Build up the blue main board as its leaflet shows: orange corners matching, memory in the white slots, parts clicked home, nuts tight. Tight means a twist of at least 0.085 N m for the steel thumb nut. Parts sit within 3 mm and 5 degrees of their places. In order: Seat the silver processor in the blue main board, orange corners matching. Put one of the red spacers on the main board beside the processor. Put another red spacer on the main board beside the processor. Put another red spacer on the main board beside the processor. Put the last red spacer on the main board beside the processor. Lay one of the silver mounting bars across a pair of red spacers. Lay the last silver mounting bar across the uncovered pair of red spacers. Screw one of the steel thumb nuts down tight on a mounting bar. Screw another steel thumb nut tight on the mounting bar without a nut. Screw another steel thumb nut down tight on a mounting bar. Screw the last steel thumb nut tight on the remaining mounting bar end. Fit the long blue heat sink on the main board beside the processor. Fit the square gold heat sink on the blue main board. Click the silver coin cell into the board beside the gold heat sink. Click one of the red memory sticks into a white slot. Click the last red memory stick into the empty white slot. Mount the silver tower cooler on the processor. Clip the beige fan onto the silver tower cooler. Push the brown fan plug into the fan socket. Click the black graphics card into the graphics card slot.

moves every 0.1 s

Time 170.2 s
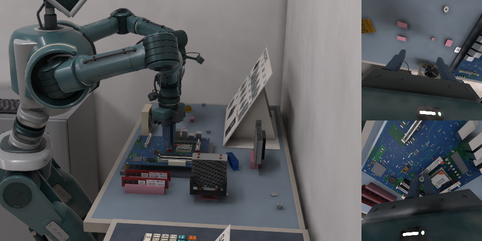C520 R490666654499600500568501573013e487575588 L495649733500600501490501400080e442588784

R500501499500556500500e499494504
R500501499500552500500
R500501499500533500500
hold
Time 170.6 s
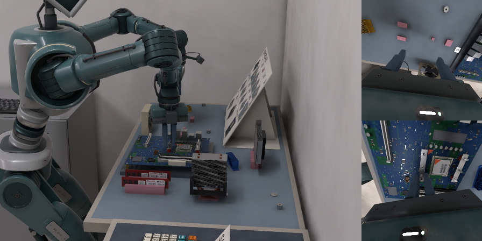C520 R490666654499600500598501522013e487573589 L495649733500600501490501400080e442588784

R500501499500502500500
hold
hold
R500501499500499500510
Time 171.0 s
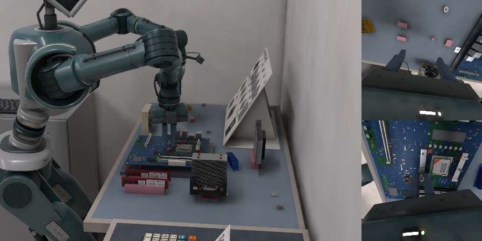C520 R490666654499600500598501521013e487573589 L496649733500600501490501400080e442588784

hold
hold
hold
R500500500500496500500
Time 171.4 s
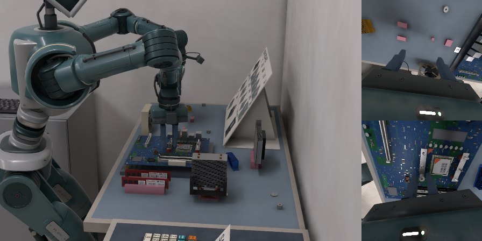C520 R490666654499600500597501522023e487573589 L496649733500600501490501400080e442588784

R500500500500477500500
R500500500500456500500
R500500500500446500500e501504499
R500500500500444500500
